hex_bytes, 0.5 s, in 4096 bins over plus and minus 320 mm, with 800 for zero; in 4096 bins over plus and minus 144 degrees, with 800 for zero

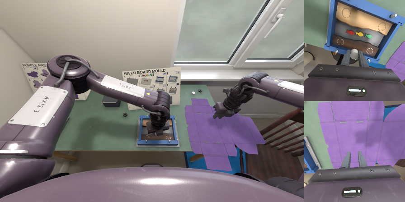R 406 558 307, 0 100 0, 100 0 -1, 22. L 28 580 214, 0 100 0, 98 0 22, 25. Base. Head 0 52. Camera 691, 0 79 61, 100 0 0

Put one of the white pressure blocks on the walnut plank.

800800800800800800CC979A9AC8C58038018A2D3F800800800800800
